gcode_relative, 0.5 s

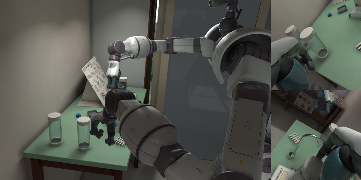R 626 -164 202, -2 -1 -100, 3 100 -1, 32, tips 20 22 153, 21 94 155, 9 54 87. L 562 250 133, 0 0 -100, -85 53 0, 18, tips 24 -31 133, 25 -86 136, 9 -54 93. Base. Camera 315 1028 663, 15 -93 -34, -98 -18 6

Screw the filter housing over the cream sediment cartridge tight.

T1 G91 G1 X-1.4 Y-1.4 Z-0.2 A0.0 B0.5 C-38.1 S16.9
T1 M100 (middle) 0.0 0.2 -4.8
T2 G91 G1 X0.0 Y0.0 Z0.0 A0.0 B0.0 C0.0 S18.3
